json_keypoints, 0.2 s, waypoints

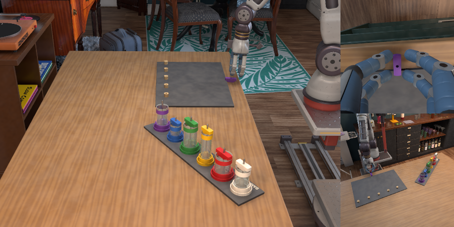R 653 -113 48, 6 -1 -100, 4 100 0, 17, tips 18 -14 147, 18 19 147, -18 16 145, -18 -17 145. Base. Camera 943 1577 772, -1 -88 -48, -100 0 1
{"arm": {"points": [645.2, -112.2, 167.8, 652.0, -131.5, 48.1, 653.4, -94.3, 48.0], "thumb": [18.5, -13.8, 146.8], "index": [18.4, 19.4, 147.3], "middle": [-18.4, 15.8, 145.0], "ring": [-18.4, -17.1, 145.3]}, "base": [0.0, 0.0, 0.000]}

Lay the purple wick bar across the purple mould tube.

{"arm": {"points": [645.2, -112.2, 167.8, 652.2, -129.0, 48.1, 653.3, -96.8, 48.0], "thumb": [18.4, -13.8, 146.8], "index": [18.4, 14.9, 147.3], "middle": [-18.4, 11.3, 145.0], "ring": [-18.4, -12.1, 145.3]}, "base": [0.0, 0.2, 0.000]}
